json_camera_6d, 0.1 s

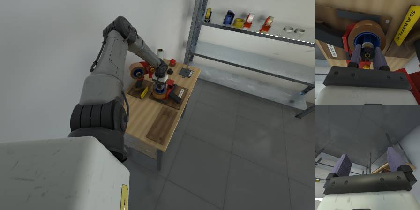R 447 381 177, 6 50 87, -97 23 -7, 94. L 17 -138 938, 0 58 81, -88 -39 28, 33. Base. Head 86 54. Camera 788, 0 -58 -81
{"right": {"position": [0.447, 0.381, 0.177], "rotation": [0.237, 0.835, -0.497, -0.970, 0.235, -0.068], "gripper": 0.094}, "left": {"position": [0.017, -0.138, 0.938], "rotation": [-0.483, 0.712, -0.510, -0.876, -0.393, 0.280], "gripper": 0.033}, "base": [0.000, 0.000, 0.000], "head": [1.500, 0.949]}

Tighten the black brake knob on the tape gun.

{"right": {"position": [0.447, 0.380, 0.177], "rotation": [0.237, 0.835, -0.497, -0.970, 0.235, -0.068], "gripper": 0.094}, "left": {"position": [0.017, -0.139, 0.938], "rotation": [-0.705, 0.577, -0.412, -0.709, -0.574, 0.410], "gripper": 0.043}, "base": [0.000, 0.000, 0.000], "head": [1.499, 0.949]}
